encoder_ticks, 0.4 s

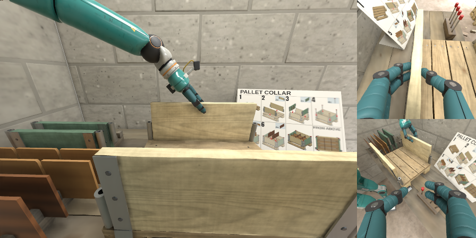R joints 50 67 -13 85 -64 89 -144, 499 -283 1091, 14 76 -64, 98 -18 0, 34, tips 0 -26 146, 12 25 147, -12 25 147. L joints 95 72 -99 94 -54 30 -129, 572 192 967, 36 -55 -75, -85 -52 -3, 15, tips 0 16 145, 12 -16 147, -12 -16 147. Torso joints 482. Base. Head 31 21. Camera 187 49 1077, 80 49 -35, 52 -85 0
2620,2812,1905,3010,1316,3057,410,34,0,-26,146,12,25,147,-12,25,147,3131,2866,921,3114,1432,2395,584,15,0,16,145,12,-16,147,-12,-16,147,482,0,0,2048,2406,2282

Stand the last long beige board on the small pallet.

2621,2813,1906,3011,1316,3057,411,34,0,-26,146,12,25,147,-12,25,147,3131,2866,920,3115,1431,2395,585,28,0,24,145,12,-24,147,-12,-24,147,482,0,0,2048,2406,2282
